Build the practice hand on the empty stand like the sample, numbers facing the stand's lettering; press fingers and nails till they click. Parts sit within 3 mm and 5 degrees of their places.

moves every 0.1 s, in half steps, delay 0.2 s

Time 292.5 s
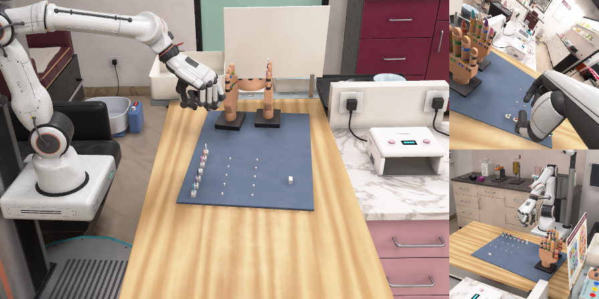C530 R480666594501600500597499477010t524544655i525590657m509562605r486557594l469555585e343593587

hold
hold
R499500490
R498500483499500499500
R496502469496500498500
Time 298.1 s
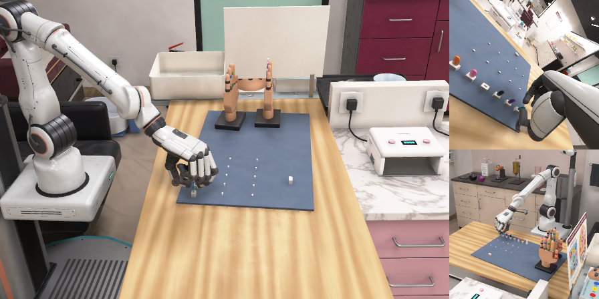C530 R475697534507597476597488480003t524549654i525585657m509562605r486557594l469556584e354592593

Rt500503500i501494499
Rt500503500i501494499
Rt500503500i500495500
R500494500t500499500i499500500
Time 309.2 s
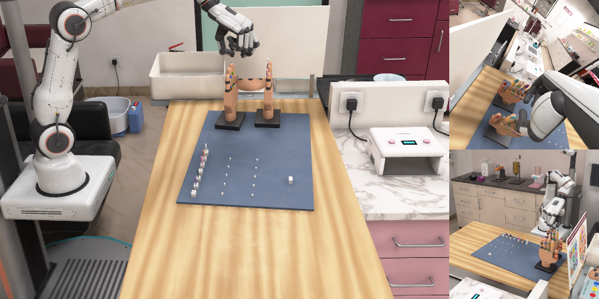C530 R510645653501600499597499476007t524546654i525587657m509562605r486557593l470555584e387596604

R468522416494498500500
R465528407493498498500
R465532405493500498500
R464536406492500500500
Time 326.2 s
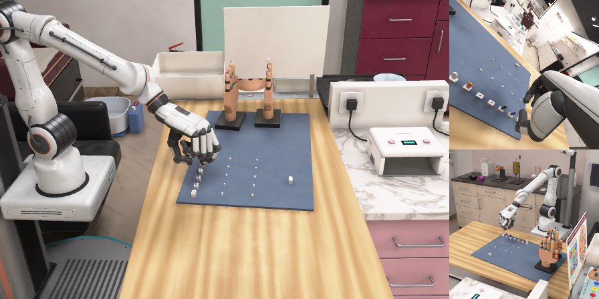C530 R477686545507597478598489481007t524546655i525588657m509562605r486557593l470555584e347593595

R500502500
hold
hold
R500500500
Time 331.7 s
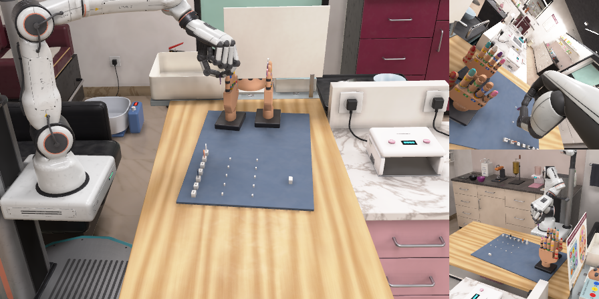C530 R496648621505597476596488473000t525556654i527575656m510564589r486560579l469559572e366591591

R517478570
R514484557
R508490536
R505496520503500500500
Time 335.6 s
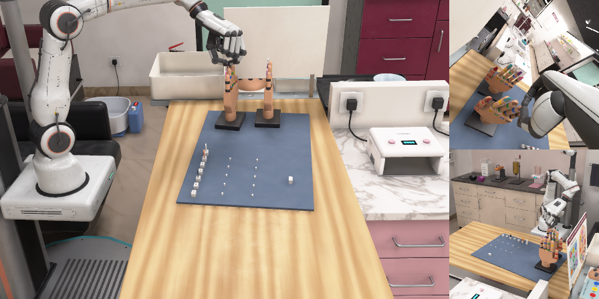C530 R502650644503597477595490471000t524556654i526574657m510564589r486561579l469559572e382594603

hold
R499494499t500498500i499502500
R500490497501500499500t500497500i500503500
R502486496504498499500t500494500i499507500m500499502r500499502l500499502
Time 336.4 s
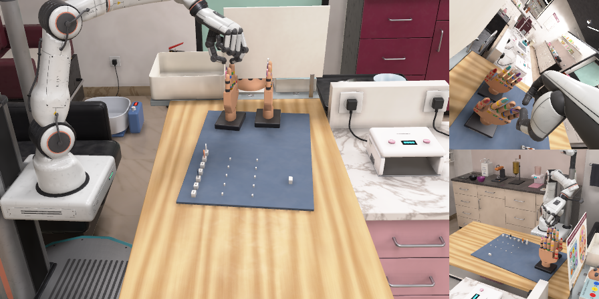C530 R502647644504598480595491472002t524549654i526583657m510562592r486560581l468558574e382594602

R516500491522494504500m500500507r500498505l501498504
R509506495514498501500m500500503
R503508497m500500502r500500503l500500502
R499508499501500499500r500501502l501501502
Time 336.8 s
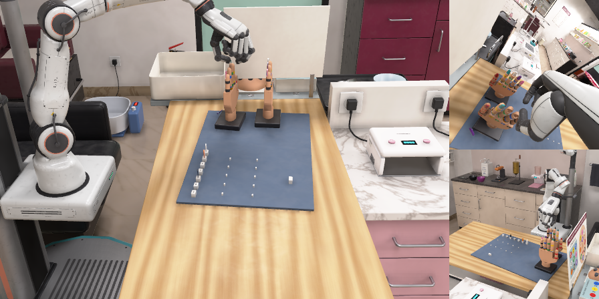C530 R506647643500600497597499476004t524548654i526585657m509562603r486556590l470555581e382594599

R496506498m500500501r500501502
R496508498l500501502
R496512498l500500501
R493516498
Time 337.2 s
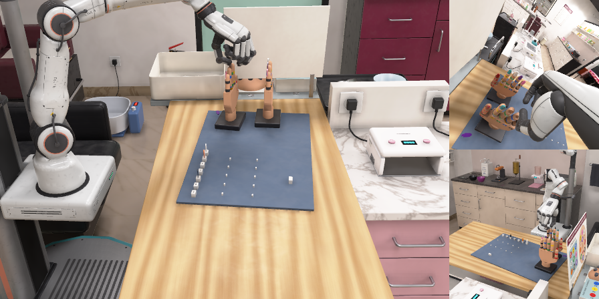C530 R507649643500600500597500476004t524548654i526585657m509562605r486557593l470555584e381594598

R493516498
R496514498
R499510499t501498503
R501500499
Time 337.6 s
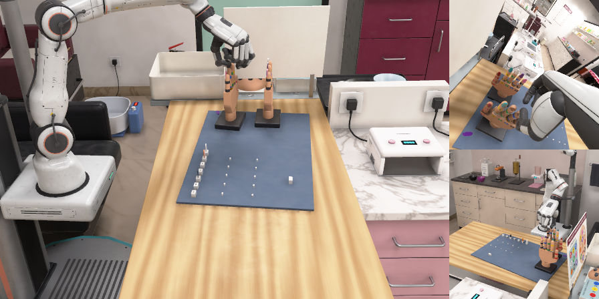C530 R506652644501600500597499476002t524550653i526585657m509562605r486557593l470555585e380593598

R503490497t500497504
R504486496t500497503
R504482496t500499501
R503478497t500500499
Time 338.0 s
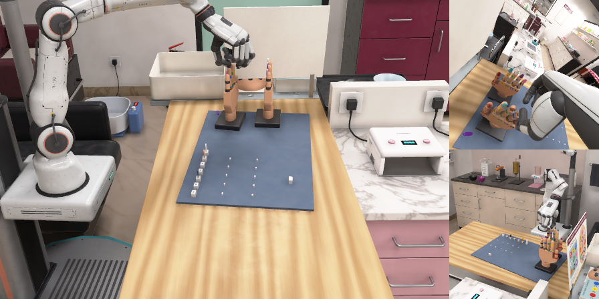C530 R506651644500600500597500476003t525549655i526585657m509562605r486557593l470555585e381594598

R500480497
R500486497t500501499
hold
hold
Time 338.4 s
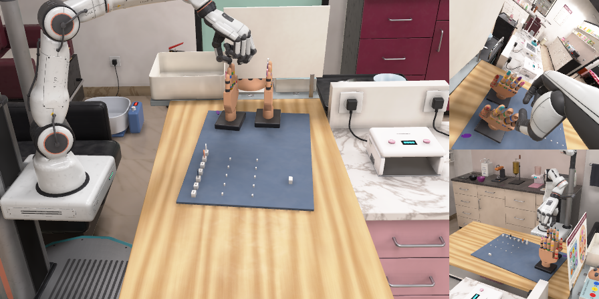C530 R507647643500600500597500476004t525548655i526585657m509562605r486557593l470555585e381594599

hold
R497490497t499497500i499503500
R497480497t500492500i499508500
R494468500500498500500t499487500i498513500
R491464505t498484505i497515505
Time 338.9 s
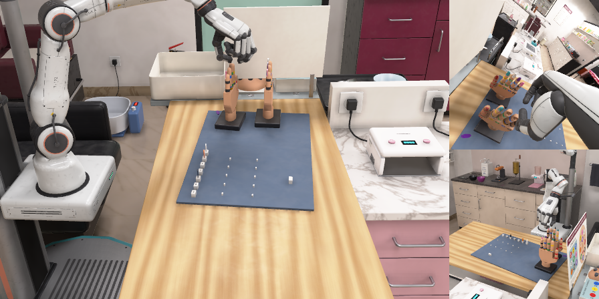C530 R508646643500600500597500476004t525548655i525586657m509562605r486557593l470555585e382594599

R478462514500496500500t496485513i497516514
R462468526499492499500t498486518i498514519
R444478539500490497500t501491514
R432492550501488499500t501495507i500504505
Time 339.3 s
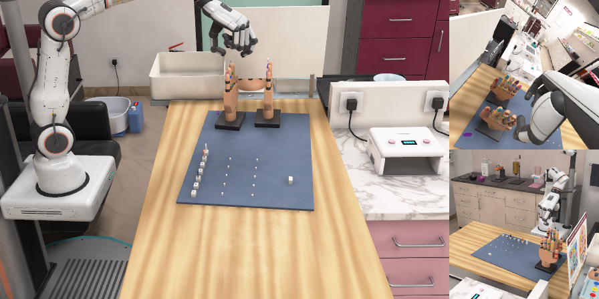C530 R506639645500600500597500478032t522529662i522605665m509562605r486557593l470555585e381594599

R432516553500486500500t500499502
R436542549499486499500t501498501
R445568541501486499500
R454586533501484499500t499498500
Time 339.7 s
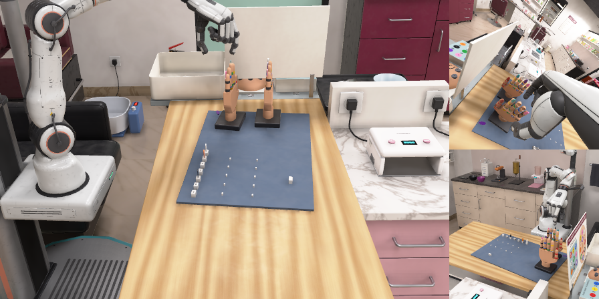C530 R493638656502600499599498486046t522520676i521614678m509562605r486557593l470555585e373592596

R465598524501484499500
R475600517501486499500
R482602510503488500500
R487606506503490500500
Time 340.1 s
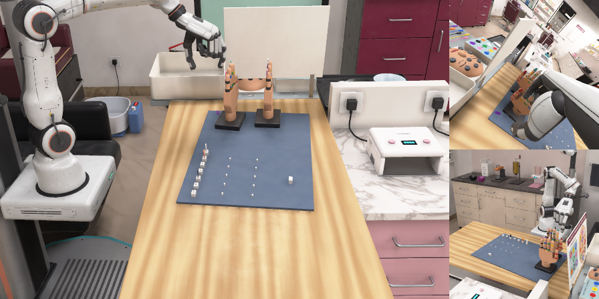C530 R483656664504600499600496498049t522518676i521615678m509562605r486557593l470555585e367591592

R491600502501492499500
R494592503501492499500
R497578500501494499500
R497562497501496499500
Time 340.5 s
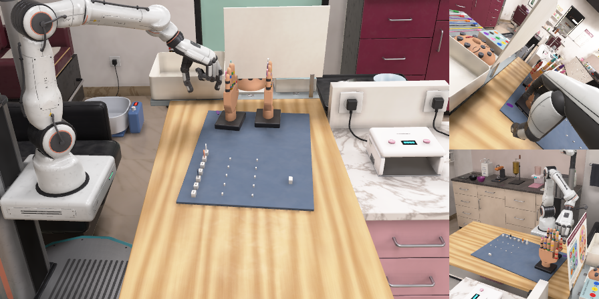C530 R479678666505600500600495506049t521518676i521615678m509562605r486557593l470555585e367591593

R499540496
R500522497501498499500
R499510499
R499502499
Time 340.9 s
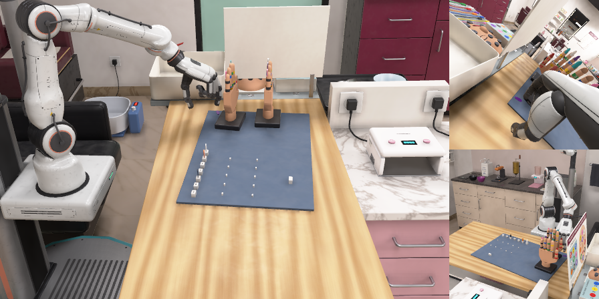C530 R479692667505600501599495510049t521518676i521615678m509562605r486557593l470555585e370592595

hold
hold
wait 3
R503508500499500501500
R507516502500500503500
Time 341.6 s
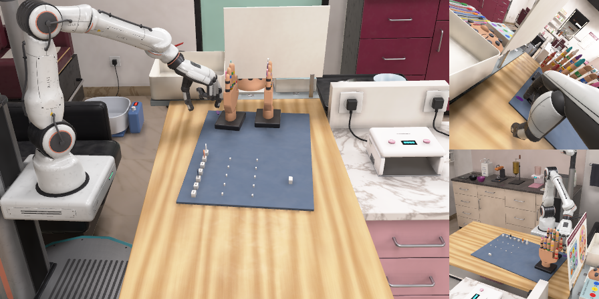C530 R479694667506600501599494510049t521518676i521615678m509562605r486557593l470555585e370592595

R508520503
R504516502501500501500
R500514500
R499510499500500500500
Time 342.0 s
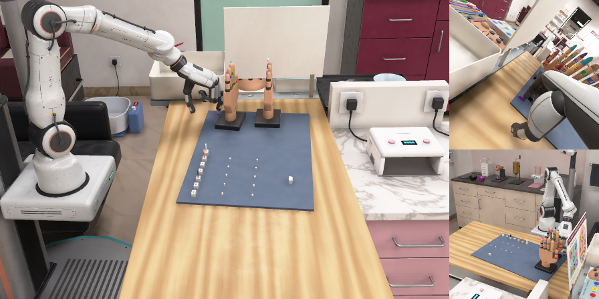C530 R480698668504600501599496510049t521518676i521615678m509562605r486557593l470555585e372592597

R499508499
R500506500
R497504500500502500500
R493504501500504500500i501501501
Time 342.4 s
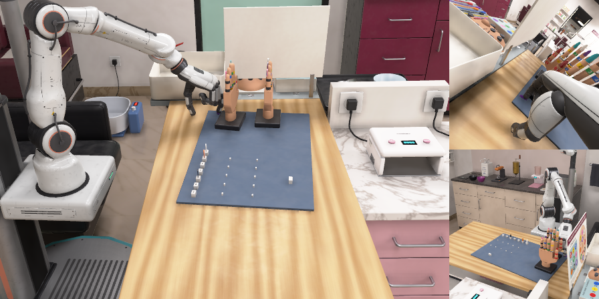C530 R480700668504600501599496510049t521518676i521615678m509562605r486557593l470555585e373592598

R488504505500506500500
R483502508500508503500
R480502510500510503500i501498500
R481504509499510501500i501496500
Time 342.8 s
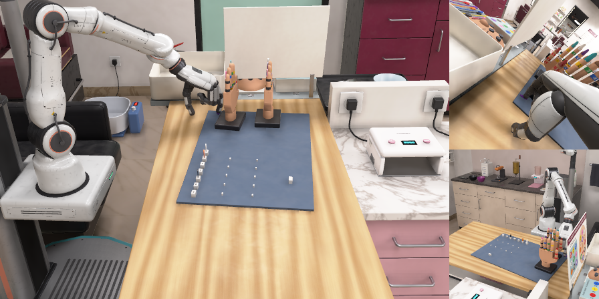C530 R479700669505600501600495507050t521518676i521618678m509562605r486557593l470555585e373592598

R483504508500508503500
R485502508500506503500i501495500
R490502504500504503500
R493502501500502503500
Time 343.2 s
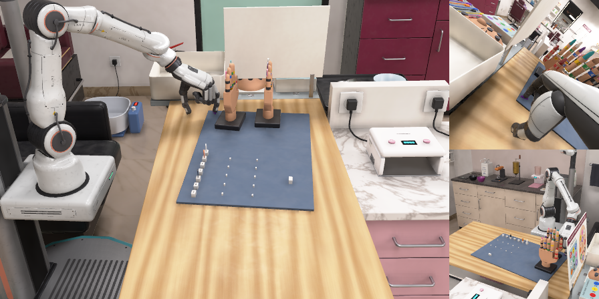C530 R476700671504600500600496500050t521518676i521618678m509562605r486557593l470555585e373592599

R496498498i500495500
R497492497
R499482496i500496500
R500476497i500501500
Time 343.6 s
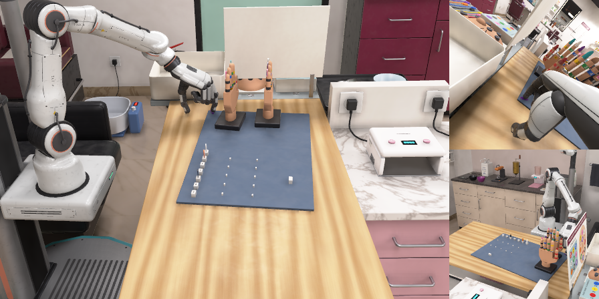C530 R475700671504600500600496498048t521518676i522613678m509562605r486557593l470555585e373592599

R500482497500498500500i500503500
hold
hold
R500498500
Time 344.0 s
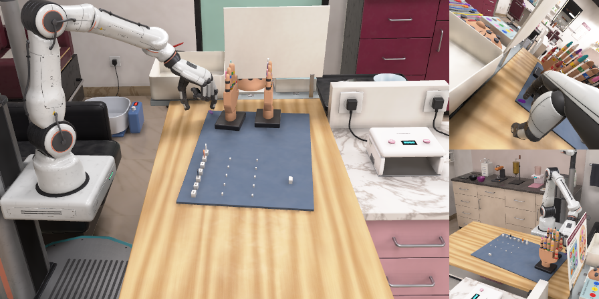C530 R475696671503600500600497499048t521518676i522614678m509562605r486557593l470555585e372592598

hold
hold
hold
R500498497t501504497i500494492
Rt501509490i501489482
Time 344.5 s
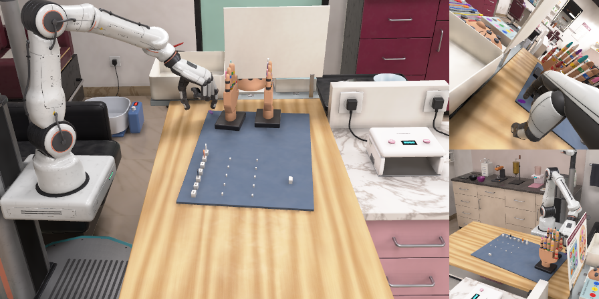C530 R475696671503600500600497499049t521518676i522614678m509562605r486557593l470555585e372592598

R503500497500498500500t502512481i502488481
R504500496501496499500t500506487i502490488
R509502495501496499500t500502491i501490496
R510500493500494497500t501506495i501494499
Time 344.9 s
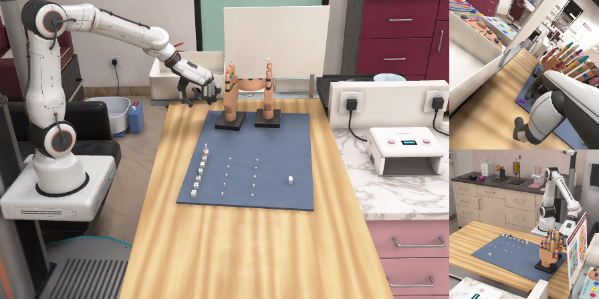C530 R475696671503600500600497500029t523530661i523600659m509562605r486557593l470555585e372592598

R512502492500494497500t502511496i501495500
R512502492500492497500t501510498
R513502494500492497500t500506500
R515502492500492497500t500501500i500499500
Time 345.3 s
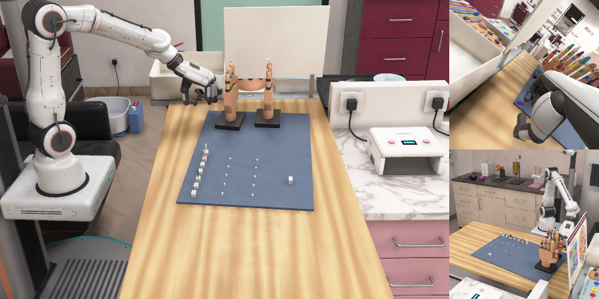C530 R478697670505600500600495504017t524538655i525592657m509562605r486557593l470555585e372592598

R513502491500492497500t501501500
R513502491500492497500t500498499i500498499
R513502494501492499500t500503499i500495498m500500498r500501498l500500498
R512502495501494499500t500501500i500498500m500500501r499500500l501500500
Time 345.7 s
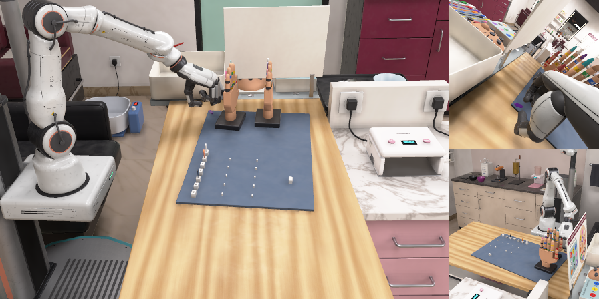C530 R481698669507600501599493511013t525542655i525591657m509562605r486557593l470555585e373592598

R509500495500494497500i500501501m500500501r500500501l500500501
R507500493500496497500
R506500495501498499500
R504500496501498499500
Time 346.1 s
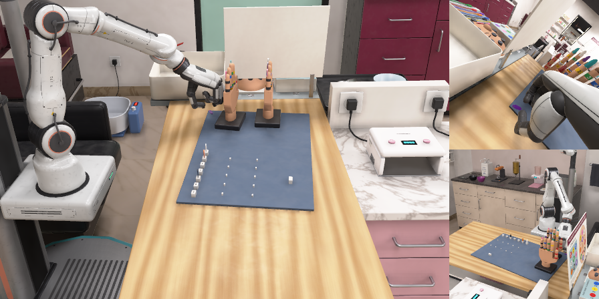C530 R484698668508600501598492516011t524543654i525589657m509561605r486557594l470555585e373592598

hold
hold
hold
hold
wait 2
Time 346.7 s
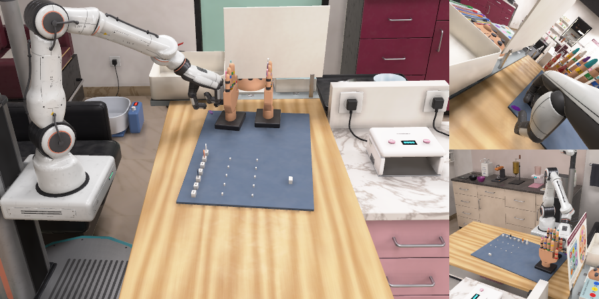C530 R485698667509600502598491517011t524543654i525590657m509562605r486557594l469555585e374592597

hold
R500504503500502500500
R504510507
R504512507500502500500
R504510504
R501514501500502500500
R499518499
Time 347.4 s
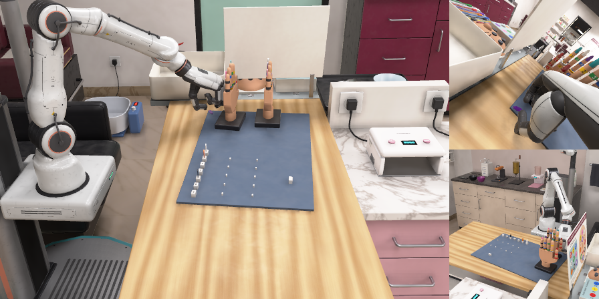C530 R485700669508600501598492516011t524543654i525590657m509562605r486557594l469555585e375593599

R497516497
R499510499
R499504499
hold
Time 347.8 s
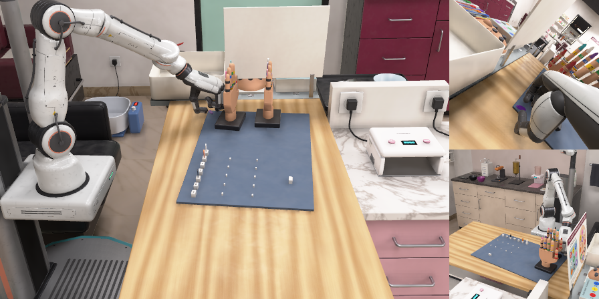C530 R485704669508600501599492515011t524543654i525590657m509562605r486557594l469555585e377593601

R499500499
hold
Rt500502501i500497500
Rt500504501i500495500
Ri500495500
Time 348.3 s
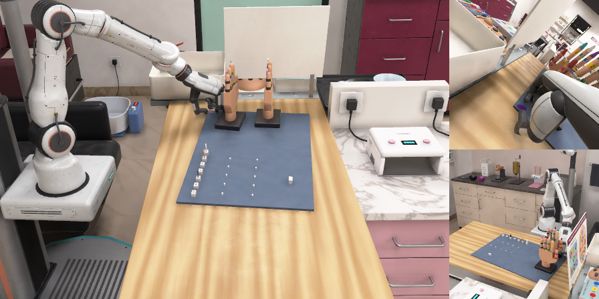C530 R485705669508600501599492515011t524543654i525590657m509562605r486557594l469555585e377593601

Rt500504500i500494500
Rt500503500i501494500
Rt500503500i501494500
Rt500503500i501494500
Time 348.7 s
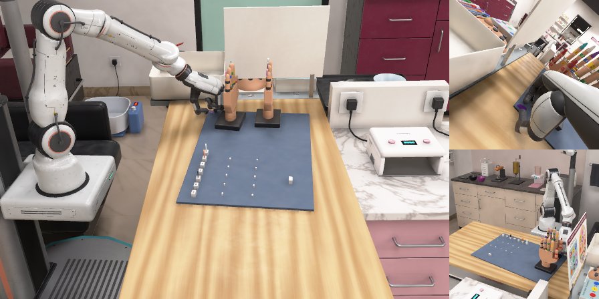C530 R485705669508600501599492515005t524546655i525584657m509561605r486557594l469555585e377593601

Rt500504500i500494500
Rt500505499i500495499
Rt500505499
Rt500505500
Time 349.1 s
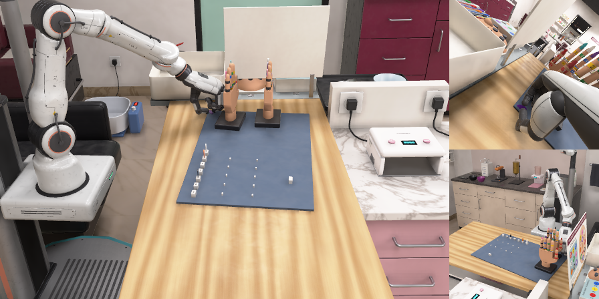C530 R485705669508600501599492515000t524549655i526578658m509561605r486557594l469555585e377593601

Rt501501499r500500499l501500499
Rt501503498i501495497m500500496r500500496l501501496
hold
Ri501495498m500500495r500500496l501501496
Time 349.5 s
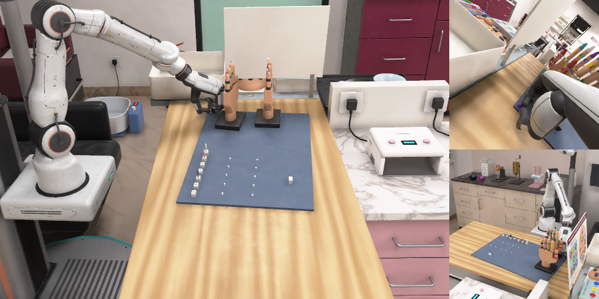C530 R485705669508600501599492515000t524552655i526576657m509561605r486557594l470555585e377593601

R499496499m500500495r500500496l501501496
R499492499
R499486499m500500496r500501496l500501497
R500480497t500504498m500500496r499501496l500501497
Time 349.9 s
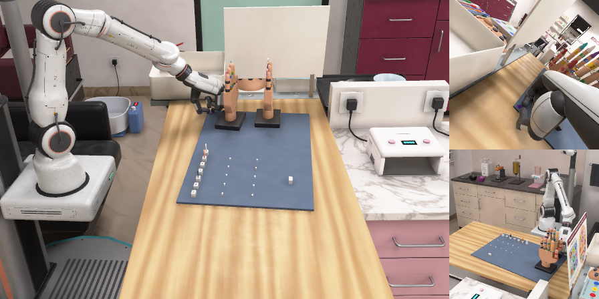C530 R485705669508600501599492515000t524551655i527575657m509562599r486557588l470557579e377593601

R500478497
R499478499m500501497r499501498l500501498
R493476501
R486472502m500501498r500502498
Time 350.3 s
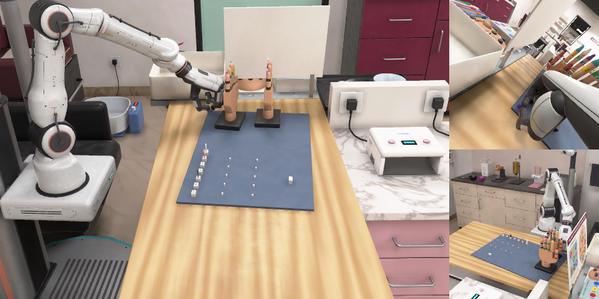C530 R486701669508600501599492515000t524551655i527575657m509562594r486558583l470558575e376593600

R479466503
R471462504
R470464505
R474472504
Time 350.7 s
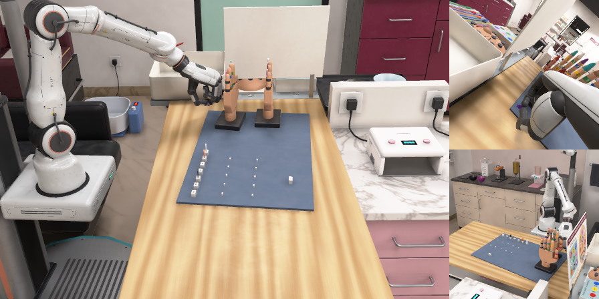C530 R483695670509600501599491515000t524551655i527575657m509563591r486560582l469559574e373592597

R486484502
R493494498
hold
R499498499
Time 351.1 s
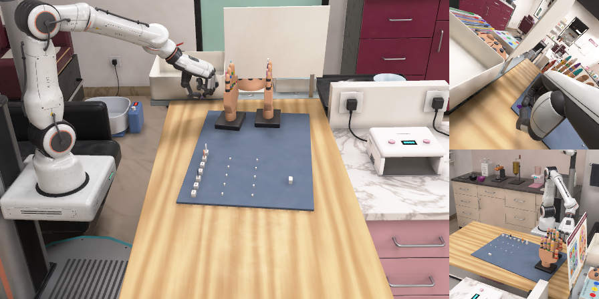C530 R478689671509600501598491515000t524551655i527575657m509563591r486560581l469559574e369592594

hold
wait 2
B500496500
B499483500
B498468500
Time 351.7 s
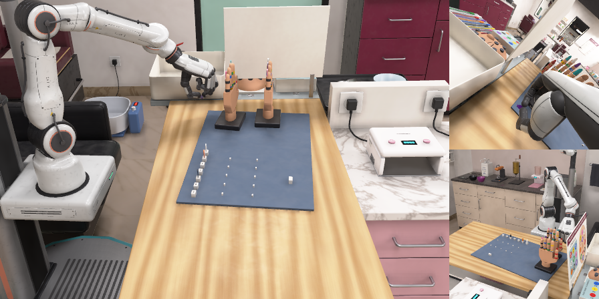C530 R478689671508600501599492515000t524551655i527575657m509563591r486560581l469559574e369592594

B498457500
B498456500
B499465500
B499481500
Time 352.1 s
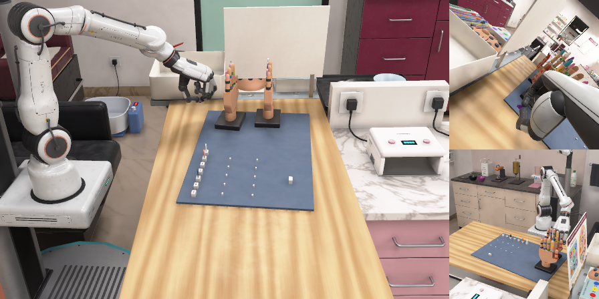C530 R476689659508600501599492515000t524551655i527575657m509563591r486560581l469559574e367592582

hold
hold
hold
hold
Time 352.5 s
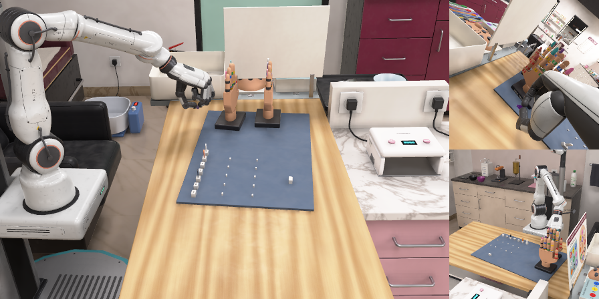C530 R475689649508600502599491515000t524551655i527575657m509563591r486560581l469559574e366592572

hold
hold
hold
Re497508497
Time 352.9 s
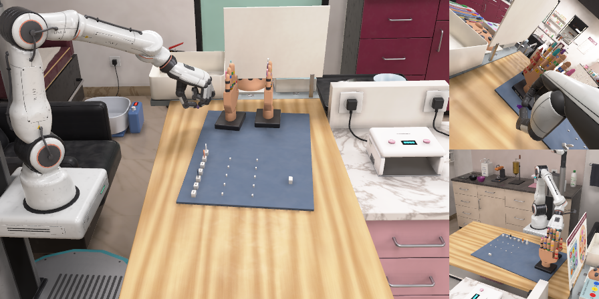C530 R475689650508600501599492515000t524551655i527575657m509563591r486560581l469559574e366592573

hold
R499496499e495518494
Re493524493
Re493528493
Re493528493
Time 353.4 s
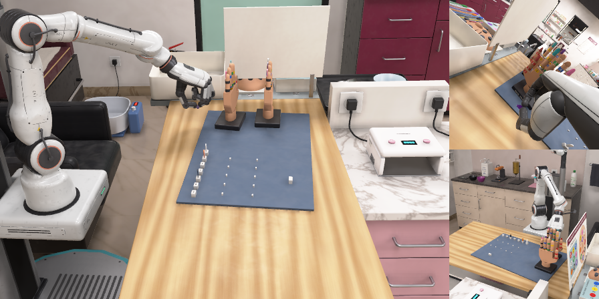C530 R475689650508600501599491515000t524551655i527575657m509563591r486560581l469559574e365594572

Re493532493
Re493536493
Re493538493
Re493540493
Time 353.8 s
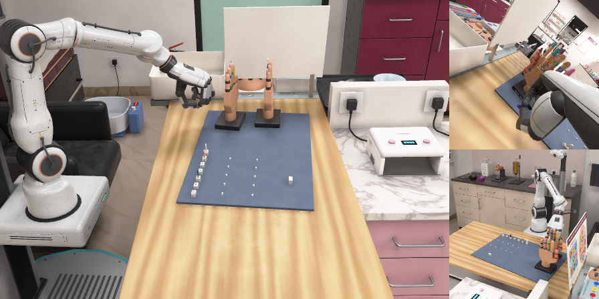C530 R475689650509600501598491515000t524551655i527575657m509563591r486560581l469559574e364600571

Re495540494
R497498497e495540494
Re496540496
Re497542497
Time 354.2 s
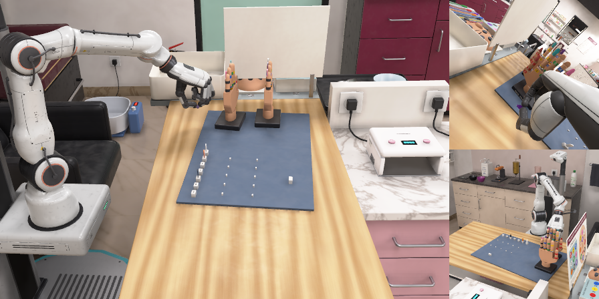C530 R475689650509600501598491515000t524551655i527575657m509563591r486560581l469559574e362609570

Re497542497
Re499542499
Re499542499
Re499542499
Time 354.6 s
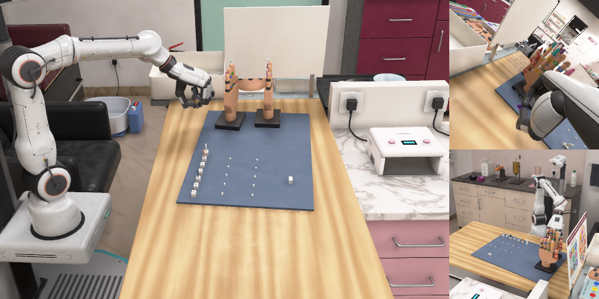C530 R475689650509600501599491515000t524551655i527575657m509563591r486560581l469559574e361618569

Re500542500
R499500499e500538500
Re501532501
Re501526501
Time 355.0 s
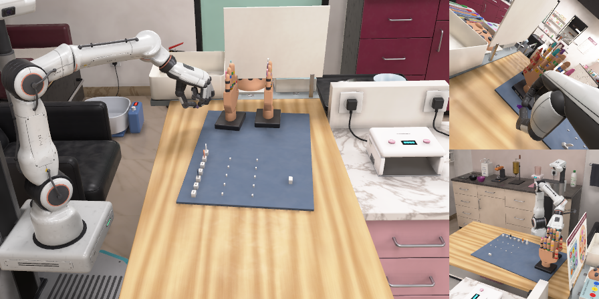C530 R475689650509600501599491515000t524551655i527575657m509563591r486560581l469559574e361627568

Re501522501
Re501518501
hold
hold
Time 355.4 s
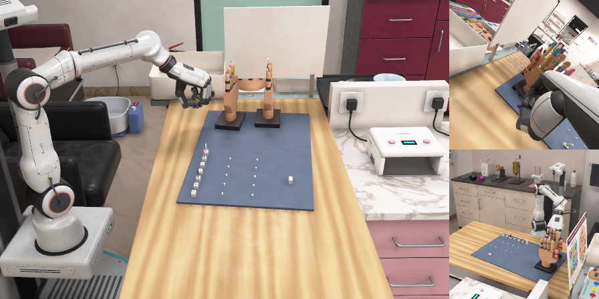C530 R475689650509600501599491515000t524551655i527575657m509563591r486560581l469559574e361633568

hold
hold
R499494499497496500500
R500484500492494500500
